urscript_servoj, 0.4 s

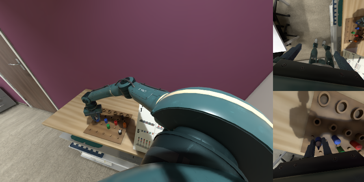R joints 76 23 -106 49 94 -65 63, 587 -226 53, 1 0 -100, -59 -81 0, 24. L joints 125 38 -97 105 -60 97 -113, 393 140 443, 0 0 -100, 0 -100 0, 110. Torso joints 486. Base. Head -52 36. Camera 84 -69 629, 50 -64 -59, -79 -62 0
servoj([1.3295, 0.4025, -1.8558, 0.8597, 1.6429, -1.1327, 1.1037]) # right
rq_move(200) # right
servoj([2.1820, 0.6704, -1.7007, 1.8382, -1.0447, 1.6899, -1.9716]) # left
rq_move(0) # left
set_torso([0.486])
set_base([0.000, 0.000, 0.0000])
set_head([-0.9074, 0.6290])

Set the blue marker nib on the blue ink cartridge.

servoj([1.5390, 0.7861, -1.8794, 1.3390, 1.6266, -1.2407, 0.9370]) # right
rq_move(211) # right
servoj([2.1866, 0.6694, -1.6980, 1.8337, -1.0402, 1.6955, -1.9727]) # left
set_torso([0.483])
set_base([0.000, 0.000, 0.0001])
